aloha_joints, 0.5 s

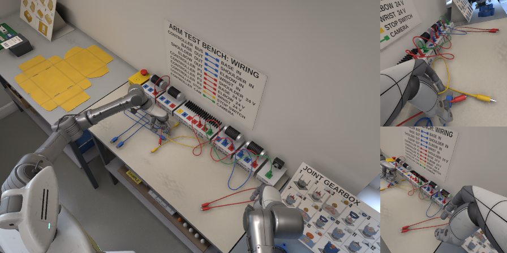R joints 72 98 -56 120 112 -52 26, 563 -330 1123, -12 32 -94, 93 37 0, 12, tips 15 31 134, 17 71 135, 7 47 80, -11 43 71. L joints 43 47 -28 85 87 -75 -18, 680 265 853, -22 -17 -96, -62 79 0, 11, tips 16 -31 122, 18 -70 124, 7 -47 80, -11 -43 71. Torso joints 682. Base. Camera 132 -455 2058, 44 42 -79, 69 -73 0
[0.743, 0.822, -0.482, 1.491, 1.524, -1.314, -0.318, 0.10, 0.016, -0.031, 0.122, 0.018, -0.070, 0.124, 0.007, -0.047, 0.080, -0.011, -0.043, 0.071, 1.253, 1.709, -0.985, 2.099, 1.958, -0.911, 0.447, 0.12, 0.015, 0.031, 0.134, 0.017, 0.071, 0.135, 0.007, 0.047, 0.080, -0.011, 0.043, 0.071, 0.682, 0.000, 0.000, 0.000]

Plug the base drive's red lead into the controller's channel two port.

[0.737, 0.800, -0.528, 1.507, 1.490, -1.331, -0.258, 0.10, 0.017, -0.031, 0.122, 0.018, -0.070, 0.124, 0.007, -0.047, 0.080, -0.011, -0.043, 0.071, 1.253, 1.709, -0.986, 2.098, 1.957, -0.912, 0.447, 0.11, 0.015, 0.030, 0.134, 0.016, 0.071, 0.135, 0.007, 0.047, 0.080, -0.011, 0.043, 0.071, 0.682, 0.000, 0.000, 0.000]
